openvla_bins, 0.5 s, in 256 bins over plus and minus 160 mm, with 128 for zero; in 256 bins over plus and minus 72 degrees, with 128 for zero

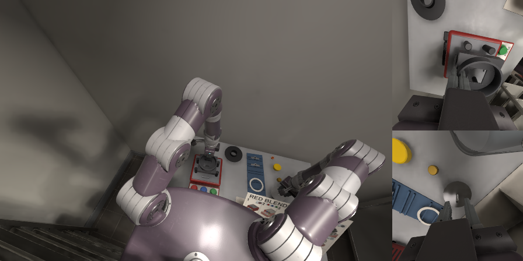R 497 347 848, 1 58 82, 57 66 -48, 32. L 73 136 835, 0 59 81, -18 80 -58, 6. Base. Camera 972, 0 -59 -81

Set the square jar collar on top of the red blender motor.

128 128 128 128 128 128 86 128 134 136 128 128 128 0 128 128 128
